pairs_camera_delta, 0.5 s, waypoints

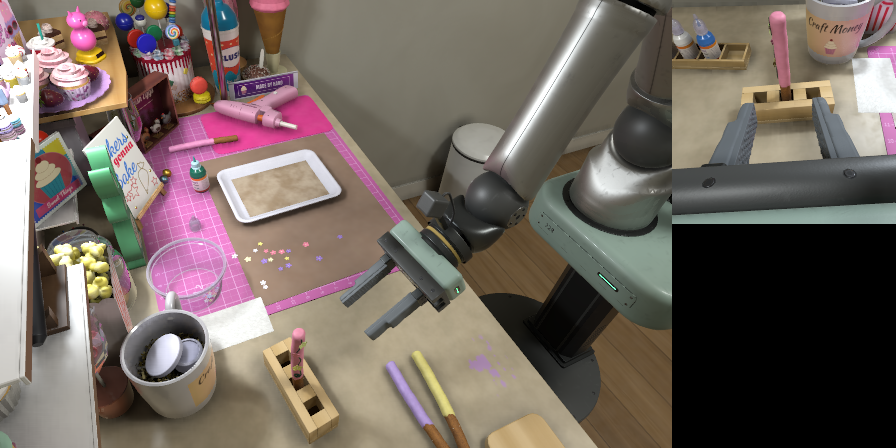R 34 113 578, -77 64 -2, -53 -62 58, 46. Camera 1374, 4 -70 -71

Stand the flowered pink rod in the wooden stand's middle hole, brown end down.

position x=+6 y=-7 z=-1 rotation rx=+0.3 ry=+0.4 rz=-0.4
